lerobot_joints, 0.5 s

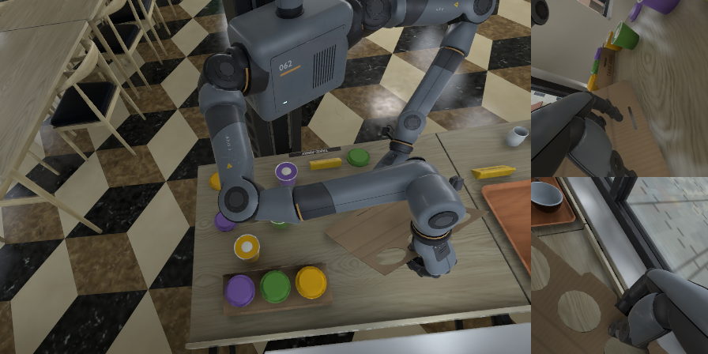R joints 60 33 -51 94 55 -93 59, 600 -29 214, -35 2 -94, 94 6 -35, 0, tips 17 37 124, 24 52 125, 6 53 124, -13 50 122. L joints 46 80 -97 126 -28 -10 49, 402 103 66, 46 -7 -88, -5 99 -10, 56, tips 17 3 124, 28 -95 125, 6 -44 74, -13 -40 66. Torso joints 662. Base. Camera 643 -366 881, -52 19 -83, 50 86 -11
{"right_j1.pos": 60.1, "right_j2.pos": 33.5, "right_j3.pos": -51.2, "right_j4.pos": 94.4, "right_j5.pos": 55.1, "right_j6.pos": -92.6, "right_j7.pos": 59.3, "right_grip.pos": 0, "right_thumb_x.pos": 16.8, "right_thumb_y.pos": 37.4, "right_thumb_z.pos": 123.6, "right_index_x.pos": 24.0, "right_index_y.pos": 52.5, "right_index_z.pos": 125.0, "right_middle_x.pos": 5.6, "right_middle_y.pos": 52.5, "right_middle_z.pos": 123.6, "right_ring_x.pos": -12.8, "right_ring_y.pos": 49.8, "right_ring_z.pos": 121.6, "left_j1.pos": 45.8, "left_j2.pos": 80.1, "left_j3.pos": -96.9, "left_j4.pos": 126.5, "left_j5.pos": -28.1, "left_j6.pos": -10.1, "left_j7.pos": 49.2, "left_grip.pos": 58, "left_thumb_x.pos": 17.0, "left_thumb_y.pos": 2.9, "left_thumb_z.pos": 123.9, "left_index_x.pos": 28.0, "left_index_y.pos": -95.1, "left_index_z.pos": 124.9, "left_middle_x.pos": 5.6, "left_middle_y.pos": -44.3, "left_middle_z.pos": 74.3, "left_ring_x.pos": -13.1, "left_ring_y.pos": -40.2, "left_ring_z.pos": 66.3, "t1.pos": 662.2, "forward.pos": 0.0, "left.pos": 0.0, "turn_left.pos": 0.0}

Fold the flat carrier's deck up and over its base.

{"right_j1.pos": 60.1, "right_j2.pos": 33.5, "right_j3.pos": -51.3, "right_j4.pos": 94.4, "right_j5.pos": 55.0, "right_j6.pos": -92.5, "right_j7.pos": 59.4, "right_grip.pos": 0, "right_thumb_x.pos": 19.3, "right_thumb_y.pos": 50.3, "right_thumb_z.pos": 119.5, "right_index_x.pos": 23.1, "right_index_y.pos": 44.6, "right_index_z.pos": 122.0, "right_middle_x.pos": 5.6, "right_middle_y.pos": 51.2, "right_middle_z.pos": 122.9, "right_ring_x.pos": -12.8, "right_ring_y.pos": 46.0, "right_ring_z.pos": 119.8, "left_j1.pos": 50.4, "left_j2.pos": 76.2, "left_j3.pos": -101.7, "left_j4.pos": 122.9, "left_j5.pos": -25.5, "left_j6.pos": -9.7, "left_j7.pos": 46.8, "left_grip.pos": 59, "left_thumb_x.pos": 17.1, "left_thumb_y.pos": 3.0, "left_thumb_z.pos": 123.9, "left_index_x.pos": 28.5, "left_index_y.pos": -95.2, "left_index_z.pos": 124.9, "left_middle_x.pos": 5.6, "left_middle_y.pos": -44.3, "left_middle_z.pos": 74.4, "left_ring_x.pos": -13.3, "left_ring_y.pos": -39.9, "left_ring_z.pos": 66.1, "t1.pos": 662.3, "forward.pos": 0.0, "left.pos": 0.0, "turn_left.pos": 0.0}
